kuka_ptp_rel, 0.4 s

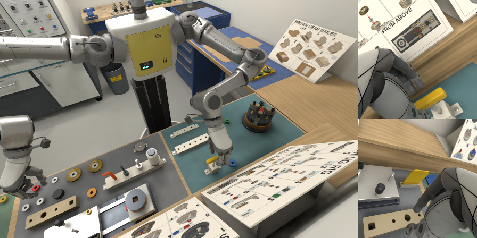R joints 53 112 -72 107 -112 49 -108, 474 -614 169, 0 1 -100, 71 -70 0, 10, tips 16 33 135, 17 71 136, 7 47 81, -11 43 71. L joints 70 36 -75 107 39 -82 86, 669 13 127, 0 0 -100, -100 4 0, 35, tips 14 -25 134, 25 -77 136, 7 -76 135, -11 -43 71. Torso joints 770. Camera 897 -240 732, -60 27 -75, 47 88 -6

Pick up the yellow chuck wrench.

R: GRIP(10.6)
L: PTP_REL {A1 -1.02, A2 -0.48, A3 -0.57, A4 -0.60, A5 -1.30, A6 0.64, A7 0.20}
L: GRIP(35.6)
